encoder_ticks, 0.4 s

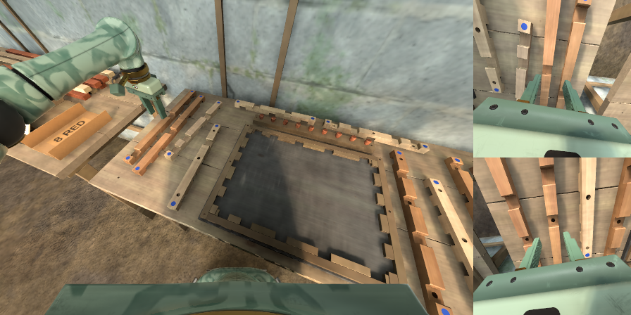R joints 103 110 -93 88 125 -108 26, 272 -678 87, 0 1 -100, 25 97 1, 44. L joints 98 35 -80 67 123 -116 43, 628 276 103, 0 0 -100, 45 89 0, 44. Torso joints 242. Base. Head 0 54. Camera 181 0 454, 59 0 -81, 0 -100 0
3225,3298,989,3046,3466,824,2349,44,3157,2451,1133,2809,3443,728,2535,44,242,0,0,2048,2048,2663

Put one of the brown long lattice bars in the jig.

3260,3248,869,2813,3441,938,2132,44,3156,2451,1133,2808,3441,729,2533,44,242,0,0,2048,2046,2664
